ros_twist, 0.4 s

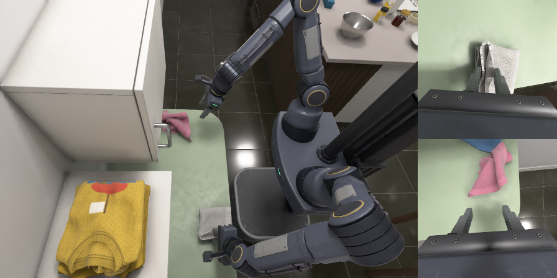R 496 -190 958, 37 0 -93, 0 -100 0, 60. L 454 295 849, 26 -43 -87, 0 -90 44, 25. Base. Camera 564 425 1735, -10 -51 -85, -100 4 9

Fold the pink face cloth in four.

right_twist: {linear: {x: 0.000, y: 0.000, z: 0.000}, angular: {x: 0.00, y: 0.00, z: 0.00}}
right_gripper: {position: 0.060}
left_twist: {linear: {x: -0.012, y: -0.006, z: 0.064}, angular: {x: 0.39, y: -0.01, z: 0.00}}
left_gripper: {position: 0.019}
cmd_vel: {linear: {x: 0.000, y: 0.000}, angular: {z: 0.000}}
